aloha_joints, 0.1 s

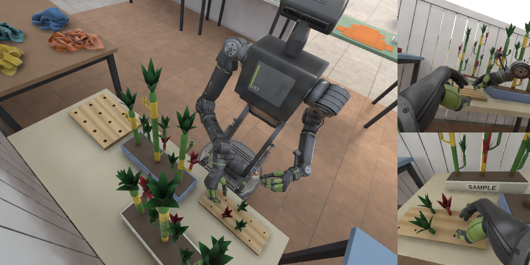R joints 19 7 -52 95 -1 -53 82, 453 110 35, 8 64 -76, 99 -15 -2, 29, tips 14 25 125, 24 69 125, 6 69 125, -10 41 66, -22 40 60. L joints -43 0 22 110 129 -50 -71, 269 214 74, 57 -74 -35, -76 -32 -56, 28, tips 14 -25 125, 24 -68 125, 6 -69 125, -10 -41 66, -21 -40 59. Torso joints 359. Base. Camera 813 142 872, -53 -31 -79, -64 76 13
[-0.757, 0.007, 0.383, 1.927, 2.247, -0.877, -1.235, 0.29, 0.014, -0.025, 0.125, 0.024, -0.068, 0.125, 0.006, -0.069, 0.125, -0.010, -0.041, 0.066, -0.021, -0.040, 0.059, 0.336, 0.124, -0.914, 1.659, -0.012, -0.929, 1.428, 0.30, 0.014, 0.025, 0.125, 0.024, 0.069, 0.125, 0.006, 0.069, 0.125, -0.010, 0.041, 0.066, -0.022, 0.040, 0.060, 0.359, 0.000, 0.000, 0.000]

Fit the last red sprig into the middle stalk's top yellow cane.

[-0.757, 0.007, 0.383, 1.925, 2.248, -0.879, -1.236, 0.30, 0.015, -0.025, 0.124, 0.024, -0.068, 0.125, 0.006, -0.069, 0.125, -0.010, -0.041, 0.066, -0.021, -0.039, 0.059, 0.397, 0.044, -0.900, 1.503, -0.037, -0.874, 1.427, 0.30, 0.014, 0.025, 0.125, 0.024, 0.070, 0.125, 0.006, 0.069, 0.126, -0.010, 0.041, 0.066, -0.022, 0.040, 0.059, 0.359, 0.000, 0.000, 0.000]
